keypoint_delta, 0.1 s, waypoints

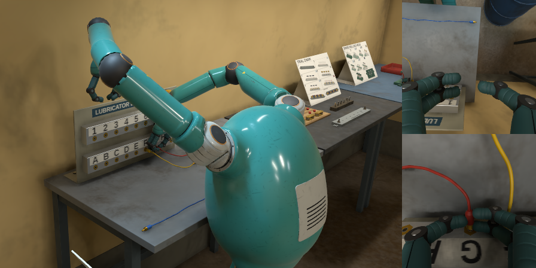R -148 805 1872, -17 98 14, -62 1 -78, 6, tips 0 -10 128, 12 13 128, -12 12 130. L -289 475 1487, 9 99 -9, -66 -1 -75, 24, tips 0 22 129, 12 -20 130, -12 -20 130. Base. Camera 861, 2 36 93, 100 -5 0

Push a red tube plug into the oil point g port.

R531502474496499495503499504t500512492i500488492m500490495 L498500502502500501496500495t500500500i500499500m500500500 B500500500
